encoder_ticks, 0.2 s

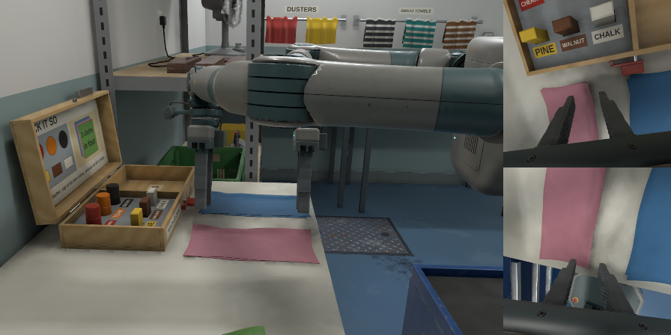R joints 93 16 -95 116 -91 70 -85, 464 75 63, -2 26 -97, 9 -96 -26, 40. L joints 93 14 -96 76 88 -98 65, 681 97 63, -2 24 -97, 6 -97 -24, 44. Torso joints 609. Base. Camera 444 941 426, 15 -94 -31, -99 -16 1
3103,2233,972,3371,1013,2849,1078,40,3108,2212,951,2918,3053,935,2790,44,609,0,0,2048

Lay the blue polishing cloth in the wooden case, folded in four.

3139,2264,991,3404,1059,2878,1082,40,3122,2255,972,2977,3079,962,2709,44,609,0,0,2048
